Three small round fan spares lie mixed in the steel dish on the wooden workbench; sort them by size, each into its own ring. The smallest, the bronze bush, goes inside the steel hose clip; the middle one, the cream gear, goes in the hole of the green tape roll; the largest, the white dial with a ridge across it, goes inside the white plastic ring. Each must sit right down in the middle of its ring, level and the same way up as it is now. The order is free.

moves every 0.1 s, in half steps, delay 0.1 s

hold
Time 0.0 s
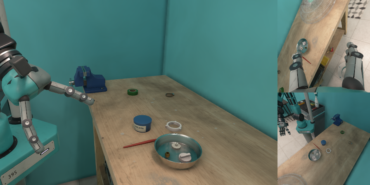C522 R463549334568572485442539428106t500436622i519562623m500562623r481562623

Ri500502499r500502499
Ri500509496r500509496
Ri500512494r500512494
Ri500520488r500520488
hold
Ri500512491r500512491
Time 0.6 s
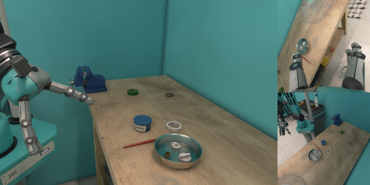C522 R463549334568572485442539428106t500436622i519578616m500562623r481578616

hold
Ri500503497r500503497
hold
R507504504497496500500t500504500m500496500
R518512510492492501500t500507500m500493500
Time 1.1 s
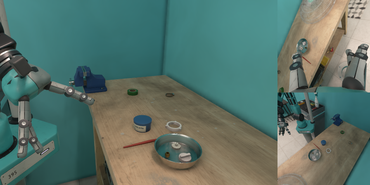C522 R463549334568572485442539428106t500436622i519584611m500562623r481584611

R531522518486484504500t500510500m500490500
R542528527481478505500t500511500m500490500
R552534531478474505500t500510499m500489499
R557538535476472506500t500508499m500489498
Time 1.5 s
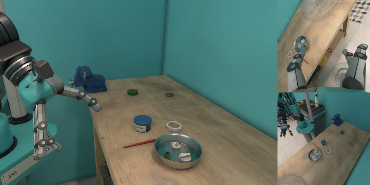C522 R470554338568572485452529417090t500447622i519583611m500551624r481583611

R561540536477472509500t500506500m500489495
R566540539478472508500t500506499m500490491
R572544542478470508500t500506497m500490488
R577546546478470508500t500508494m500490490
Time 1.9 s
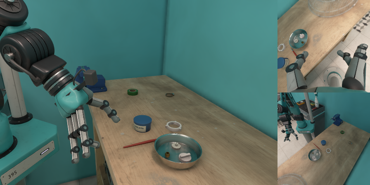C522 R484562346566574487469512406068t500454622i519583611m500536617r481583611

R581546547480472509500t500509492m500490494
R582548548481474507500t500509489m500489497
R582548548482476506500t500510490m500490499
R581546549485478506500t500509493m500489500
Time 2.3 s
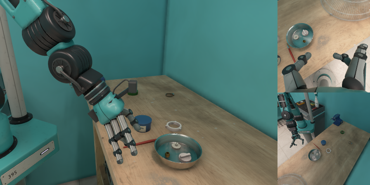C522 R501572356564576489489495401045t500465613i519583611m500525609r481583611

R581546549486482507500t500507496m500495500
R582548548489486507500t500506499m500495500
R578548547494490508500t500506500
R570544541499492507500t500508501
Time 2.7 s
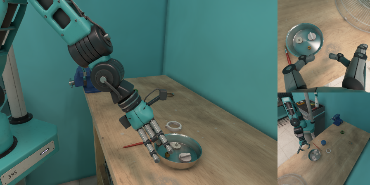C522 R519583366561579490502486401029t500473607i519583611m500517609r481583611

R561538536502496507500t500506500
R549532528504498508500t500505500
R538526524t500504500
R527518515503500505500t500504500
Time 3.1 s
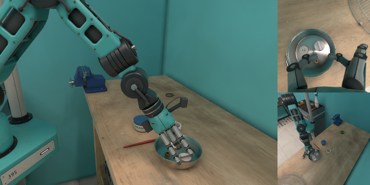C522 R531590373556582493506488401022t500479608i519583611m500515609r481583611

R517512511t500500499m500498499
R509506505t500502499i500501499m500495498r500501499
Rt500502500i500503497m500500501r500503497
Rt500502499i500502498m500498499r500502498
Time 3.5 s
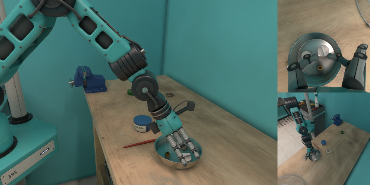C522 R534593375555583494506489401017t500481607i519583611m500513608r481583611

R500500500t500502500m500502501
Rt500501500i500502498r500502498
Rm500502501
Ri500502498r500502498
Ri500502498r500502498
hold
Ri500502498r500502498
R506506499503500500500
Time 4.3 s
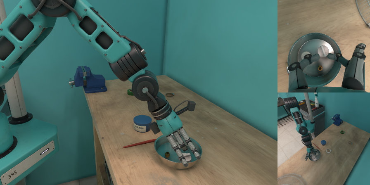C522 R534593375555583494506489401017t500483608i519581613m500515609r481581613

R515516497504502501500
R518526494504502501500
R511534496i500504497r500504497
R504532498
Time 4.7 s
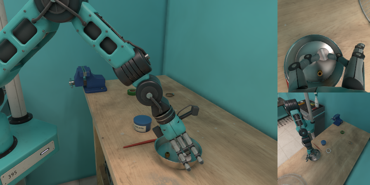C522 R537597374555584496505492400017t500483608i519580614m500515609r481580614

R502526501
R500516500i500503497r500503497
R500510500i500503497r500503497
Ri500503497r500503497
